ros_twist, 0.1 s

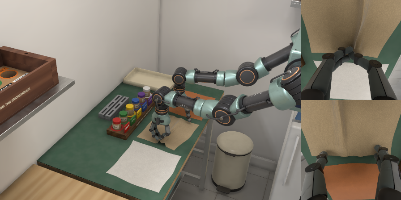R 616 -98 31, 1 0 -100, 100 0 1, 119, tips 0 -69 148, 12 66 149, -12 68 149. L 615 110 32, 1 0 -100, -100 -1 -1, 0, tips 0 3 142, 12 -3 147, -12 -9 143. Base. Camera 66 1347 1106, 37 -76 -54, -89 -45 2

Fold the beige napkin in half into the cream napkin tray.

right_twist: {linear: {x: 0.001, y: 0.005, z: 0.000}, angular: {x: 0.00, y: 0.00, z: -0.04}}
right_gripper: {position: 0.126}
right_thumb: {thumb_x: 0.000, thumb_y: 0.000, thumb_z: 0.000}
right_index: {index_x: 0.000, index_y: 0.000, index_z: 0.000}
right_middle: {middle_x: 0.000, middle_y: 0.000, middle_z: 0.000}
left_twist: {linear: {x: 0.000, y: 0.000, z: 0.000}, angular: {x: 0.00, y: 0.00, z: 0.00}}
left_gripper: {position: 0.000}
left_thumb: {thumb_x: 0.000, thumb_y: 0.000, thumb_z: 0.000}
left_index: {index_x: 0.000, index_y: 0.000, index_z: 0.000}
left_middle: {middle_x: 0.000, middle_y: 0.000, middle_z: 0.000}
cmd_vel: {linear: {x: 0.000, y: 0.000}, angular: {z: 0.00}}
